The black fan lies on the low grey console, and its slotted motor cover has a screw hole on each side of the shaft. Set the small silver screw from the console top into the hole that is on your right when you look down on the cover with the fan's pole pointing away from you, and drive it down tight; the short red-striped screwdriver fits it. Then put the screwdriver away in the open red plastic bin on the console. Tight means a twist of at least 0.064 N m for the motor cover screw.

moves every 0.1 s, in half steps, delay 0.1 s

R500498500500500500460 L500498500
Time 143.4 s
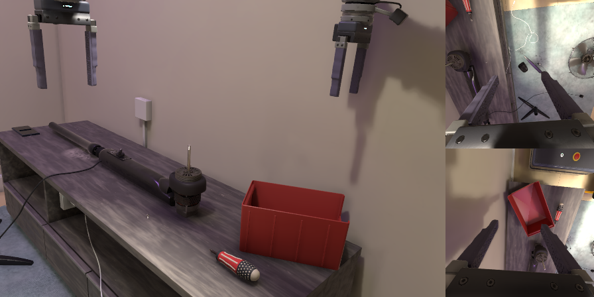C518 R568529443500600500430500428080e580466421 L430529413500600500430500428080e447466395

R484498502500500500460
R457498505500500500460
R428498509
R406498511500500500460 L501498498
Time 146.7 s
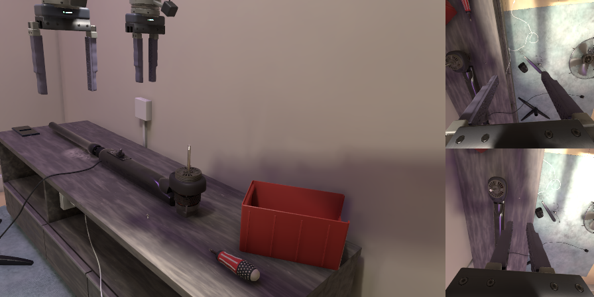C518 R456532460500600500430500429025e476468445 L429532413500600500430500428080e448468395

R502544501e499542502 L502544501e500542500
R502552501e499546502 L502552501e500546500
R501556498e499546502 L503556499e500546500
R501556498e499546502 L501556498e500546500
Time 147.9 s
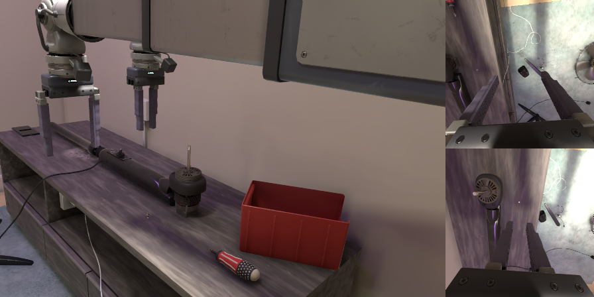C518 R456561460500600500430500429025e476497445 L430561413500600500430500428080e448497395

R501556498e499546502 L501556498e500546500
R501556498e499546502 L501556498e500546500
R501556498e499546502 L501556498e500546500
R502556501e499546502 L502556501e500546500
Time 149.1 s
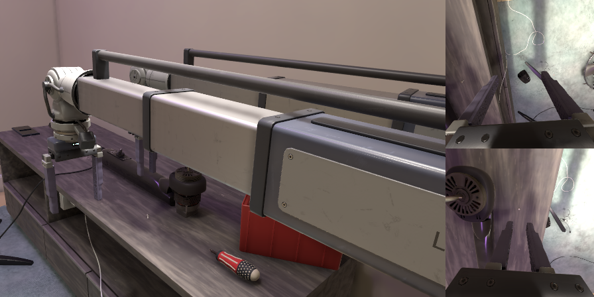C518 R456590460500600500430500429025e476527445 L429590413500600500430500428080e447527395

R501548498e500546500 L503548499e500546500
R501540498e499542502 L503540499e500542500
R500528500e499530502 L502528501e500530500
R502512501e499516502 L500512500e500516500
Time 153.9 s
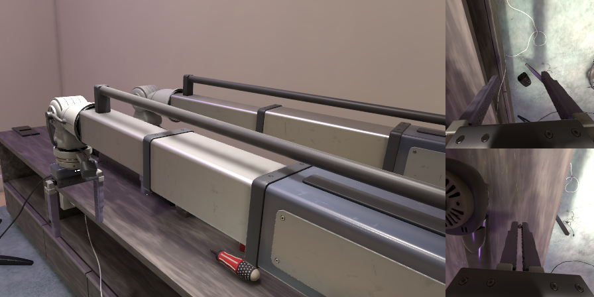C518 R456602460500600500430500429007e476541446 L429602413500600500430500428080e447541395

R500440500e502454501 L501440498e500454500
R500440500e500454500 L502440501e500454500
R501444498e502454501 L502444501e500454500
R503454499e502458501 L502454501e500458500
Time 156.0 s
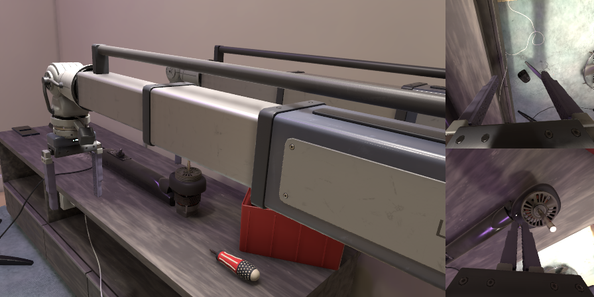C518 R475588479500600500516500401007e492525461 L429588413500600500430500428080e447525395

R538496508502438501500
R536496495502442501500
R534496483500448500500
R529496470501458498500
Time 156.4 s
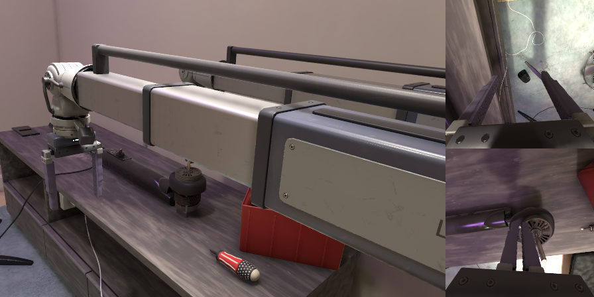C518 R482588480499600500556500417007e500525463 L429588413500600500430500428080e447525395

R526496467501468498500
R514496475500482500500
hold
hold
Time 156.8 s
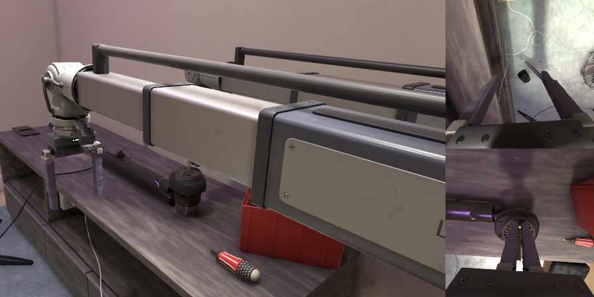C518 R486588475500600500571500430007e504525457 L430588413500600500430500428080e447525395

hold
hold
R502496501
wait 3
R500500500 L500500500
R500506500 L500506500
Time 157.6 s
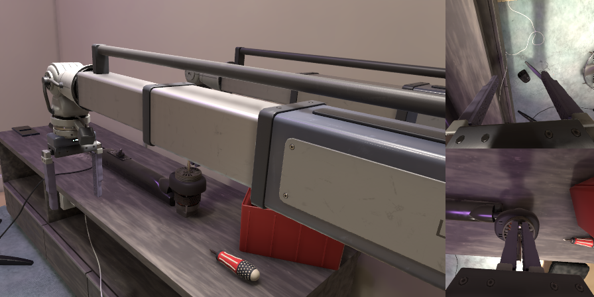C518 R486588475500600500571500430007e504525458 L429588413500600500430500428080e447525395

R501510498 L503510499
R503508499 L503508499
hold
hold
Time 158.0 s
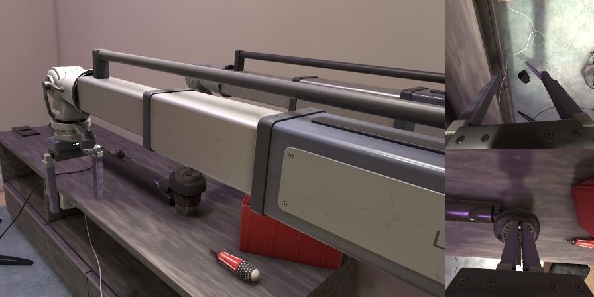C518 R486590475500600500571500430007e504527457 L430590413500600500430500428080e448527395

R500496500
hold
hold
R500496500500500500519
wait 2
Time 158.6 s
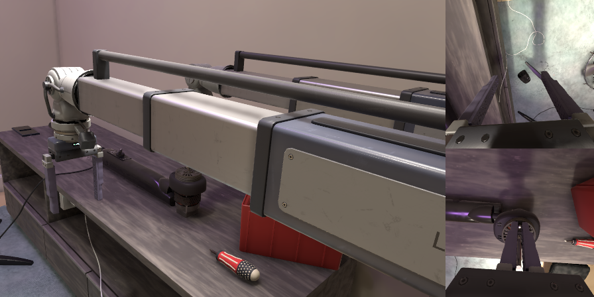C518 R486590475500600500571500430007e504527458 L430590413500600500430500428080e448527395

hold
hold
hold
hold
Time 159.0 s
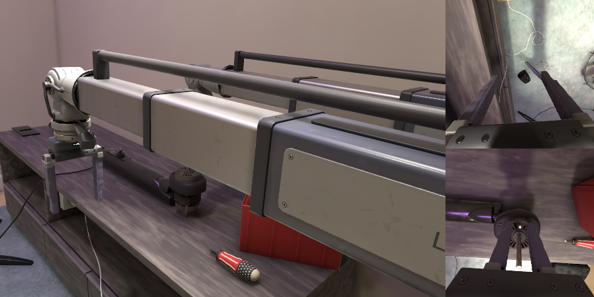C518 R486590475500600500571500430026e504527458 L430590413500600500430500428080e448527395

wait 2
L500496500
R501488498e503492499 L500488500e500492500
R501476498e503478499 L501476498e500478500
R501464498e503468499 L501464498e501468498
R502464501e503468499 L501464498e500468500
R502476501e503480499 L500476500e500480500
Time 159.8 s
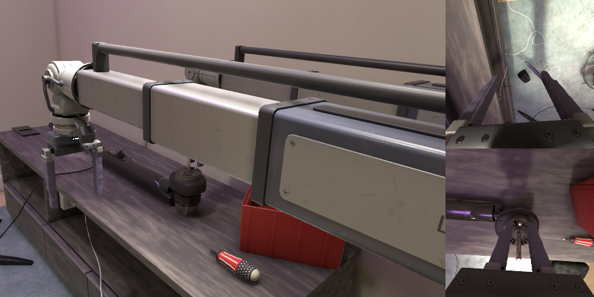C518 R486587475500600500571500430026e504524458 L430587413500600500430500428080e448524395

hold
hold
hold
hold
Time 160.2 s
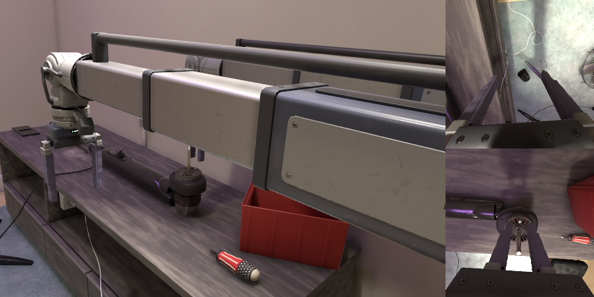C518 R486584475500600500571500430026e504521458 L429584413500600500430500428080e447521395

R520498497496498505534 L526498499500500500468
R540496492492498510500 L554498499
R555494474486500514500 L580496499
R557490453482500519500 L594496500
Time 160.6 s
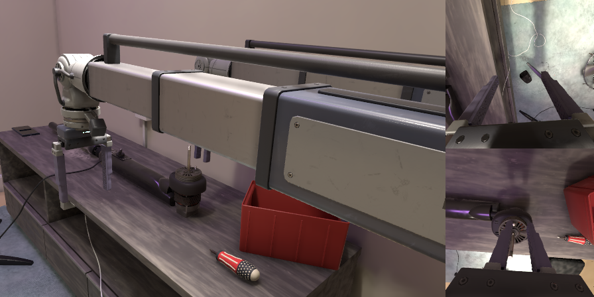C518 R491584474495600496572500430030e510521458 L436584413500600500430500428080e452521395

R553486435479500522500 L603496501
R547482428476500523500 L603498501
R530478428474500524500 L601498500
R510472435474500524500 L601498500
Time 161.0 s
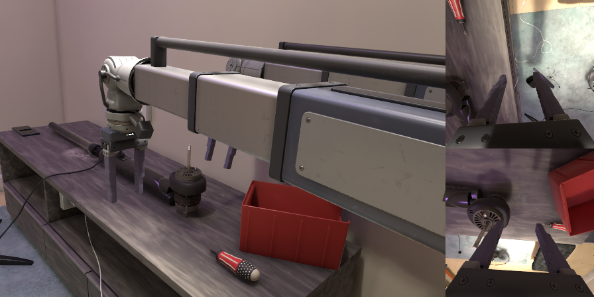C518 R502581460480596480572501430060e528521454 L457584413500600500430500428048e471521393

R486464443471498525500 L601498500
R468456449470498527500 L603498501
R459450452469500529500 L603498501
R458446454470500527500 L601498500
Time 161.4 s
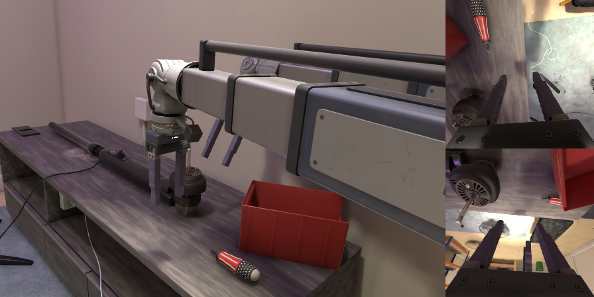C518 R498574449462584462572500431060e536521453 L479584413500600500430500428048e490521392

R458440454470500527500 L601498500
R457436456470500527500 L599498500
R460436459473500526500 L592498499
R465438463475500525500 L584498500
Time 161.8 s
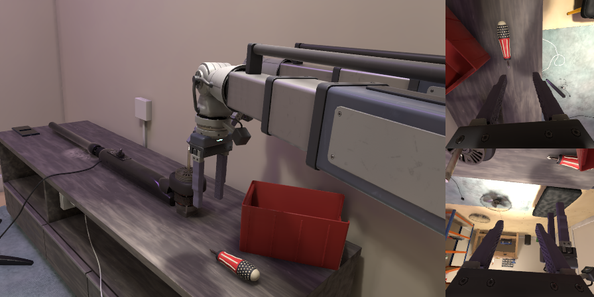C518 R489562440447566446572500430060e537521453 L500584412500600500430500428048e509521390

R474448468479500520500 L566498500
R481458478484500513500 L549498500
R488474487490500509500 L528498500
hold
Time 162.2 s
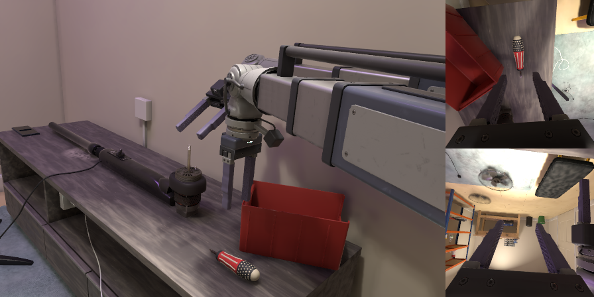C518 R483553434440551438572500430060e536521453 L513584412500600500430500428048e521521389

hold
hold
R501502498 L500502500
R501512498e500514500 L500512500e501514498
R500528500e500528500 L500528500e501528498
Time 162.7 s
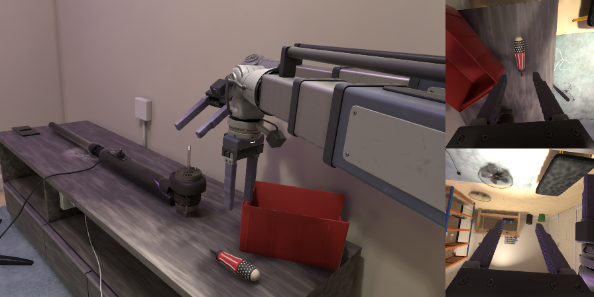C518 R483553434440550438572500430060e536521453 L513584413500600500430500428048e522521389

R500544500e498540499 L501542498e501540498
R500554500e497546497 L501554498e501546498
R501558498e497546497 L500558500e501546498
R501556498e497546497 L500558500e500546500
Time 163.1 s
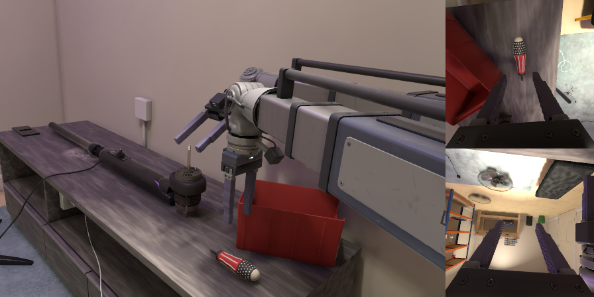C518 R483562434440551438572500430060e536529453 L513593412500600500430500428048e522529389

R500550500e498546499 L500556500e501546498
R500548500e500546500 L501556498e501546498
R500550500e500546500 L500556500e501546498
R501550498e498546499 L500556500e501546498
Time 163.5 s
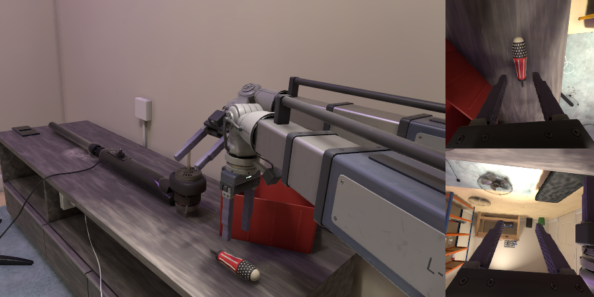C518 R483573434440551438572500430060e536539453 L513603412500600500430500428048e522539389

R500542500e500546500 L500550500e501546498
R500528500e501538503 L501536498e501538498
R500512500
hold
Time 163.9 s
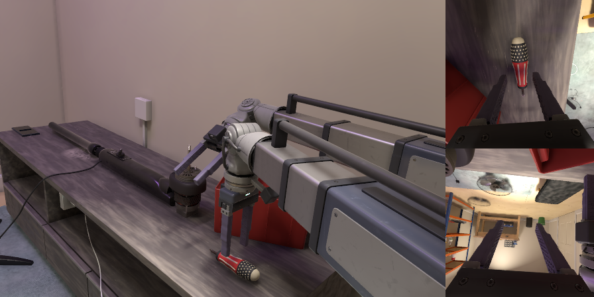C518 R483580434440550438572500430060e536548453 L513611412500600500430500428048e522548389

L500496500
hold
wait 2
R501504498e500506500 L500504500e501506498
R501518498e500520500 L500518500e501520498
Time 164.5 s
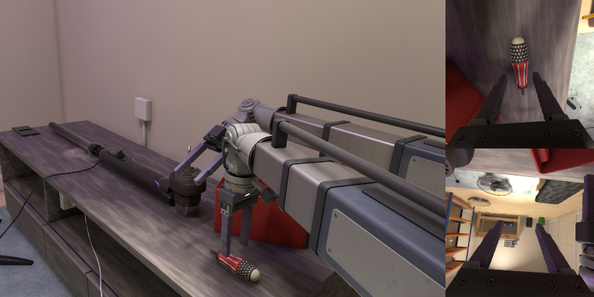C518 R483580434440550438572500430060e536549453 L513611412500600500430500428048e522549389

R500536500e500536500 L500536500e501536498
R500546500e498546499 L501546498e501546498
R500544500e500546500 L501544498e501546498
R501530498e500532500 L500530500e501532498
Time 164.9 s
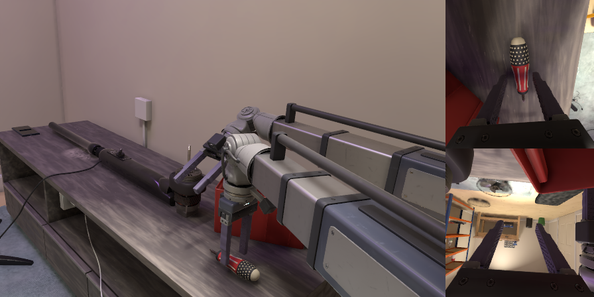C518 R483585434440550438572500430060e536555453 L513617413500600500430500428048e522555389

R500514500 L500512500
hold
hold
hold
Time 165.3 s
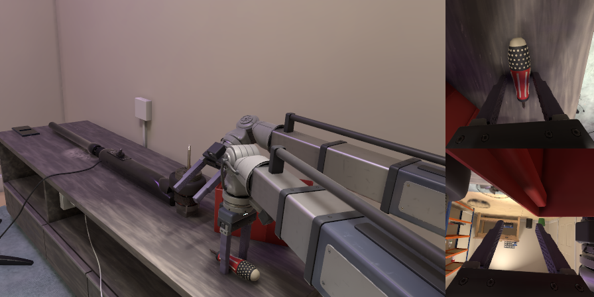C518 R483591434440550438572500430060e536559453 L513622412500600500430500428048e522559389

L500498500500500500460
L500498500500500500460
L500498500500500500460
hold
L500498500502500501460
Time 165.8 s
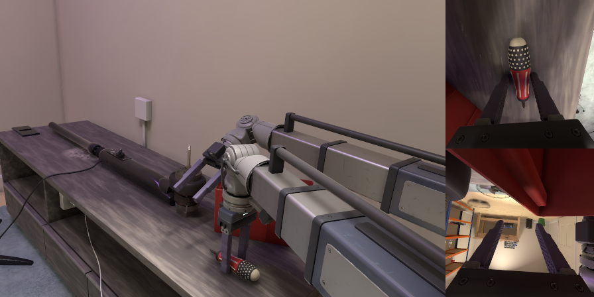C518 R483591434440550438572500430060e536559453 L513622413500600500430500428036e522559389

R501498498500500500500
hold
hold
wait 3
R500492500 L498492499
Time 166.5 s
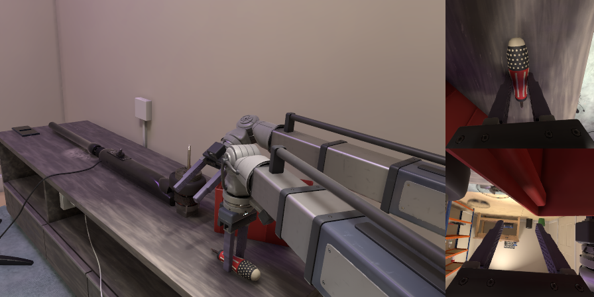C518 R483591434440550438572500430060e536559453 L513622413500600500430500428026e522559389

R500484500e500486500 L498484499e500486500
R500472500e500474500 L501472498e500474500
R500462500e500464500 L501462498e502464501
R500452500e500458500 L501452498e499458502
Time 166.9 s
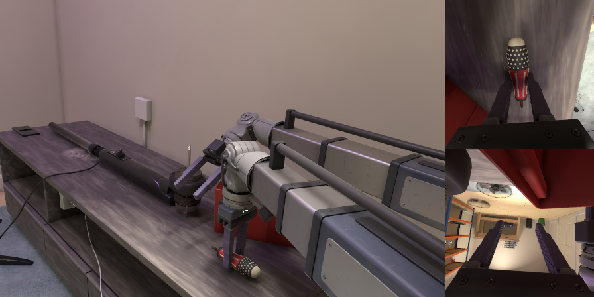C518 R483588434440550438572500430060e536557453 L513620413500600501430500428026e522557389

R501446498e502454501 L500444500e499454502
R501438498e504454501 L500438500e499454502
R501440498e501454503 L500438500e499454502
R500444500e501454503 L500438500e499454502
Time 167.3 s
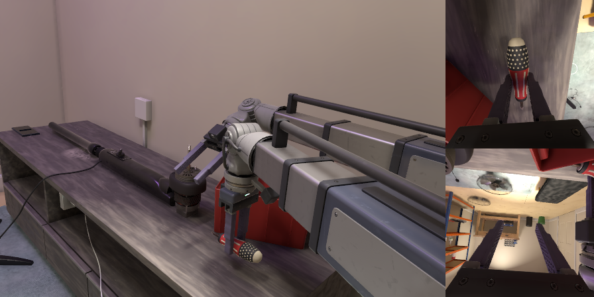C518 R483578434439549437572500430060e537547453 L513610413500600501430500428026e522547389

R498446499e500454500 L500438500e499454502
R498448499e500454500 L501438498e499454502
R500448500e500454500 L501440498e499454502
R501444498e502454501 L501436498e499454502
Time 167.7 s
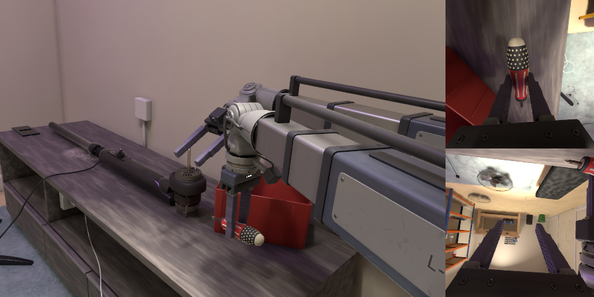C518 R483568434439549437572500430060e536537453 L513600413500600501430500428026e522537389

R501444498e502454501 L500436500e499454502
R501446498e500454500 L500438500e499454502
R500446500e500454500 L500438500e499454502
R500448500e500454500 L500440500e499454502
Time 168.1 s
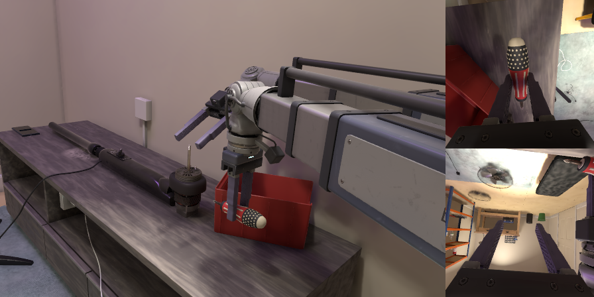C518 R483558434439548437572500430060e537527453 L513590413500600501430500428026e522527389

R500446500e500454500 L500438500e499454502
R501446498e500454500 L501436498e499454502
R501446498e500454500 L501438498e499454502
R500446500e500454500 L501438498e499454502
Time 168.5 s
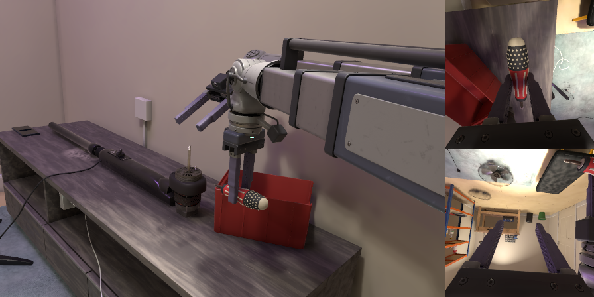C518 R483548434439548437572500430060e537517453 L513580413500600501430500428026e522517389

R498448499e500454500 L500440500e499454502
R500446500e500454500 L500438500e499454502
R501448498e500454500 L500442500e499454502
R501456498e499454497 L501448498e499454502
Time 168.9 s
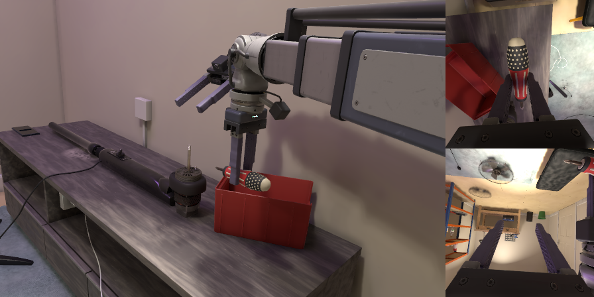C518 R483538434439549437572500430060e536507453 L513570413500600501430500428026e522507389

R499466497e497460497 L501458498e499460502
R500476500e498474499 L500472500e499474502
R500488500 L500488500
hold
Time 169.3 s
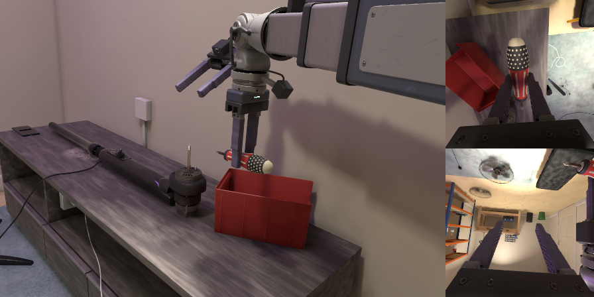C518 R483531434440550438572500430060e536499453 L513562412500600501430500428026e522499389

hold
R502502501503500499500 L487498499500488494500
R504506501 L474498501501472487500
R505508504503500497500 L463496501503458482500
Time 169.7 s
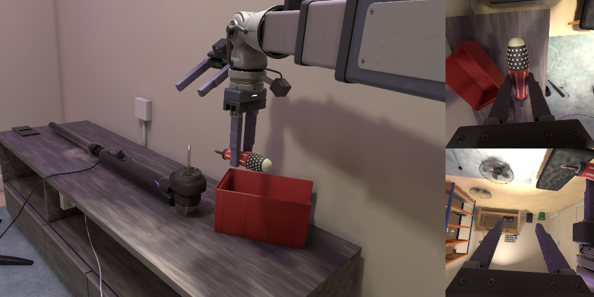C518 R483531434440551438572501430060e536499453 L511561413503600501434502425026e521499389

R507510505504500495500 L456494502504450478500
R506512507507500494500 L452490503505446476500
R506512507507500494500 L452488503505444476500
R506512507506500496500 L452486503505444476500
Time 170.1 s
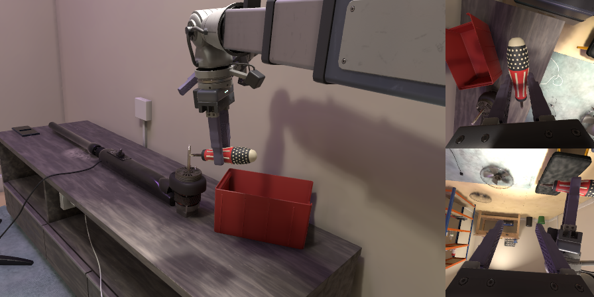C518 R484533435442555440572500430060e536499453 L502560413517598507467512406026e506499388

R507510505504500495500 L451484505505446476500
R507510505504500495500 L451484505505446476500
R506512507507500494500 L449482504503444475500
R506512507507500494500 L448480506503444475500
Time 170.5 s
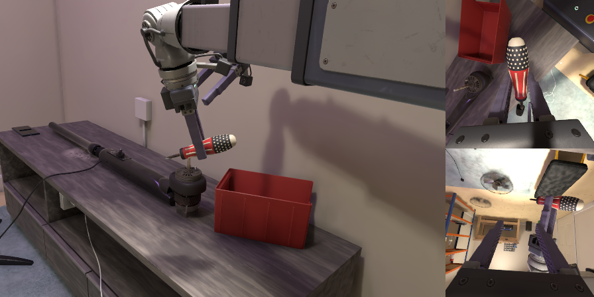C518 R486536437444559442572500430060e536499453 L492558415529594519509517402026e490499383

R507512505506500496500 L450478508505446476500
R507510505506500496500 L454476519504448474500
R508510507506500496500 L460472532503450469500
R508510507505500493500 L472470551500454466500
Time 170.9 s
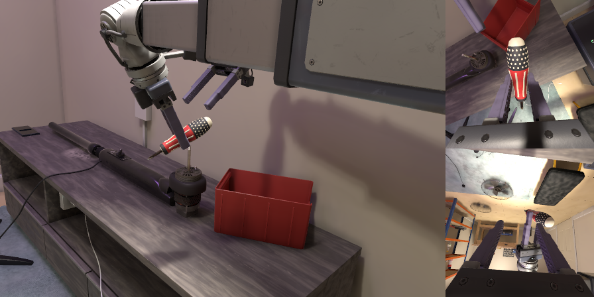C518 R487539438446563445572501430060e536499453 L482553418536587534548513414026e478499378

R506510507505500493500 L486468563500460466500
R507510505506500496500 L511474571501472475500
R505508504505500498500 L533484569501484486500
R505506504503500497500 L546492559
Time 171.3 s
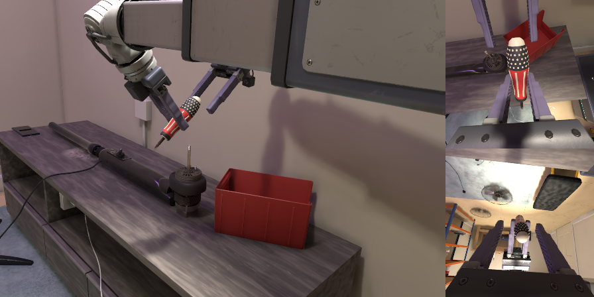C518 R488541439448567447572500430060e536499453 L481548431544579544570501428026e470499384

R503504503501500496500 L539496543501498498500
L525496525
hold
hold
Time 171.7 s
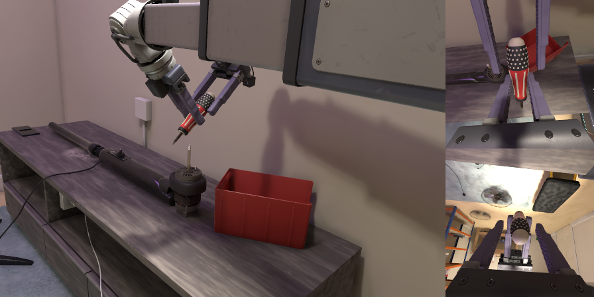C518 R489542440450569448572500430060e536499453 L488548439544578544571500430026e476499391

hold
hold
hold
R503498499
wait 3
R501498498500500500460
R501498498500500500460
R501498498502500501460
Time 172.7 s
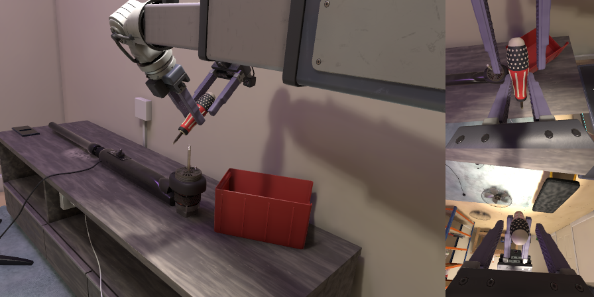C518 R489542440450569448572500430060e536499453 L488548439544578545571500430026e476499391

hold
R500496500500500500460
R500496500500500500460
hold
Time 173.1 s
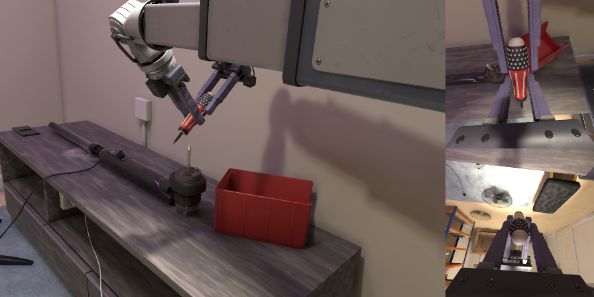C518 R489542440449569448572500430034e536499453 L488548439544578544571500430026e476499391

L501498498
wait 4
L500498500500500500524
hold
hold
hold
